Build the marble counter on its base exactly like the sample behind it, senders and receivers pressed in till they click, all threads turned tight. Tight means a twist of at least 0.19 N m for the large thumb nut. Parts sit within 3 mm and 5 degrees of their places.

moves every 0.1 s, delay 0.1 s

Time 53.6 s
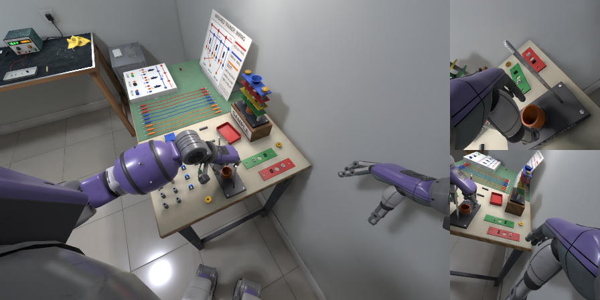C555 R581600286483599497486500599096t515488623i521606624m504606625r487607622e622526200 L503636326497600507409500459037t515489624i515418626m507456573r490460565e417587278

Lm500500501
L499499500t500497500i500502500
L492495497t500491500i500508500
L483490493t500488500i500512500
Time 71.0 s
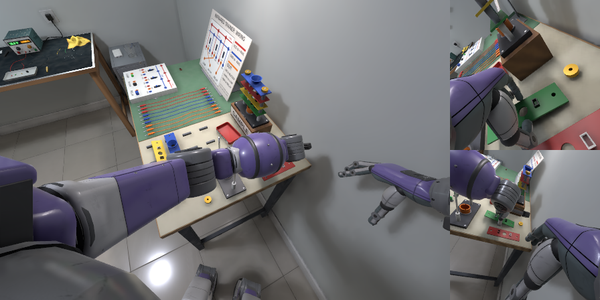C555 R581600286483598497486500599096t515488623i521606624m504606625r487607622e621526200 L537643343494600499537501407024t516480606i517426608m506456567r490458559e479579295

L494473469499524499500t501496499i501506498m500500497r500499498
L492475471499525499500
L490473476499525499500i501506498m500499497r500499498
L487472480499525500500
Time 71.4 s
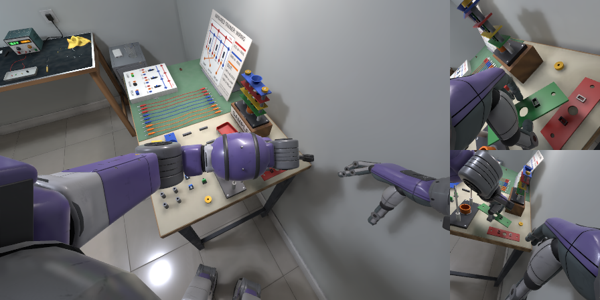C555 R581600286483598497486500599096t515488623i521606624m504606625r487607622e622526200 L535633333496600500507501400024t517480607i517427608m506456564r490458557e465581299

L484469483500526499500e458487513
L482468485499526499500e457483514
L481467487499525499500e458481512
L481467488499525499500e459479509
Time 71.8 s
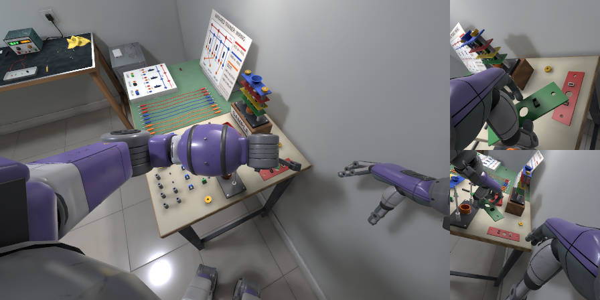C555 R581600286483598497486500599096t515488623i521606624m504606625r487607622e622526200 L528621326498600501472501404025t517480607i517427608m506455563r490457556e448577304

L480467490499525499500
L479468491499526499500
L478471494498526499500
L476475497498525499500
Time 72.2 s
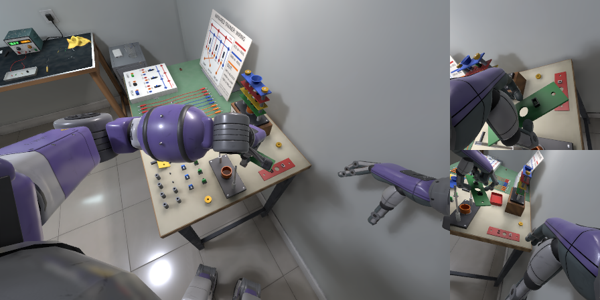C555 R581600286483598497486500599096t515488623i521606624m504606625r487607622e622526200 L519606322500600501436501423025t517480607i517427608m506455563r490457556e427565307

L473482502498525499500
L470488506499525499500
L470498510499523499500
L473506512499519499500
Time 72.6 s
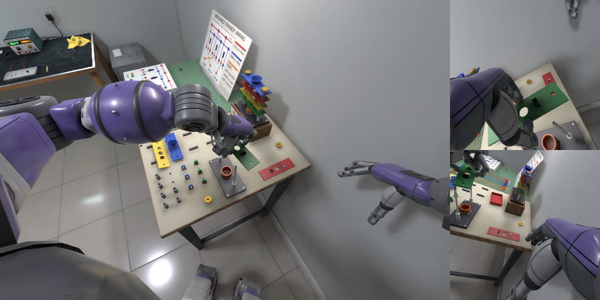C555 R581600286483598497486500599096t515488623i521606624m504606625r487607622e622526200 L507601324501600500414500449025t517480607i517427608m506455563r490457556e411554304

L482513509499512499500t499495499
L493514504
L500510500
L501504500
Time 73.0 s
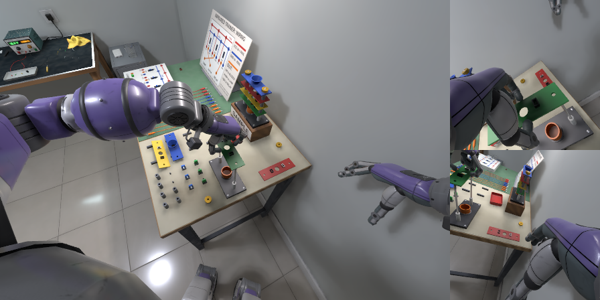C555 R581600286483599497486500599096t515488623i521606624m504606625r487607622e622526200 L502606326501600499409501459025t517480607i517427608m506455563r490457556e406553301

hold
hold
L500501500498500499500
L500504500494501498500
L499506500492501497500
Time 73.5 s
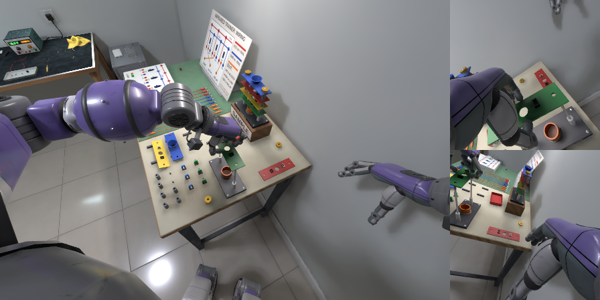C555 R581600286483599497486500599096t515488623i521606624m504606625r487607622e622526200 L503607326502600497409501459025t516480607i517427608m506455563r490457556e407553301

L499506500494501497500
L499505500
L500506500499500500500
L500506500
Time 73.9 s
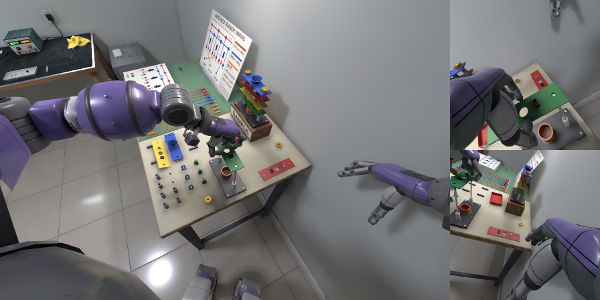C555 R581600286483599497486500599096t515488623i521606624m504606625r487607622e622526200 L503609326505599490408500460025t516480607i517427608m506455563r490457556e407554301

L500504500
L500502500
Le500497502
hold
